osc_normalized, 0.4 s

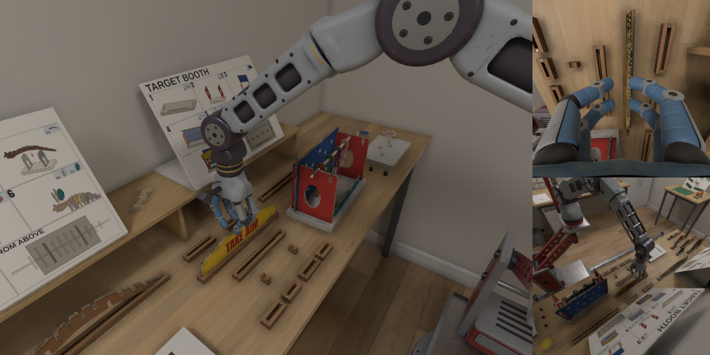R 416 -680 893, 1 1 -100, 6 -100 -1, 20, tips 18 -18 147, 18 18 146, -18 18 146, -18 -18 146. Base. Camera 780 -248 1387, -62 -56 -55, -66 75 -2

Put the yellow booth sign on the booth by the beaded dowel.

[-0.164, -0.100, -0.159, 0.000, 0.000, 0.000, 0.68, 0.000, 0.000, 0.000, 0.000, 0.000, 0.000, 0.000, 0.000, 0.000, 0.000, 0.000, 0.000, 0.000, 0.000, 0.000]
